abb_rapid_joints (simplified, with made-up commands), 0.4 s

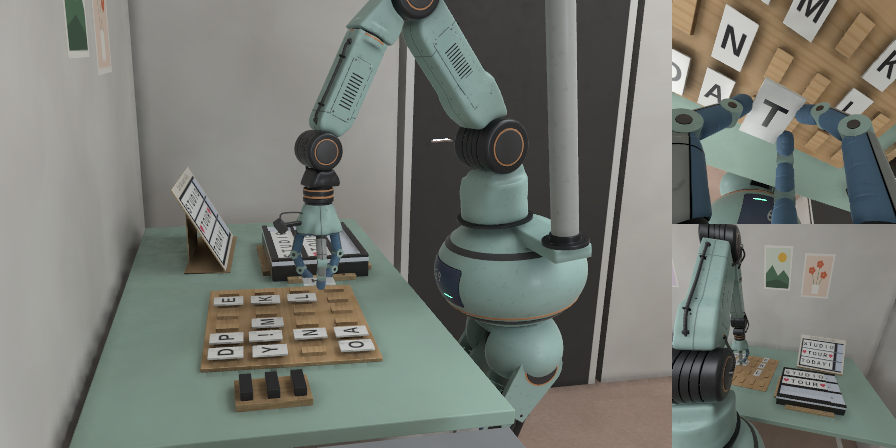R joints -14 23 122 0 26 108, 383 108 101, 1 3 -100, -7 -100 -3, 38, tips 0 -41 146, 17 11 146, -16 11 147. Torso joints 290. Base. Camera 612 1329 541, -20 -94 -26, -98 21 0
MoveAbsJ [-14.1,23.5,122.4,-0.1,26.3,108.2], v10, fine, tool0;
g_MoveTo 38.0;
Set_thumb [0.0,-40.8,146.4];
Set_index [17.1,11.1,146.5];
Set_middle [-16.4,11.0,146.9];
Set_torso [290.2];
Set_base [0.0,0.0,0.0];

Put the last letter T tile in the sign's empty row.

MoveAbsJ [0.2,20.3,129.1,5.7,23.5,88.1], v300, fine, tool0;
g_MoveTo 23.3;
Set_thumb [0.0,-33.4,144.8];
Set_index [17.2,7.2,145.9];
Set_middle [-16.1,6.6,146.0];
Set_base [-0.1,0.2,0.0];
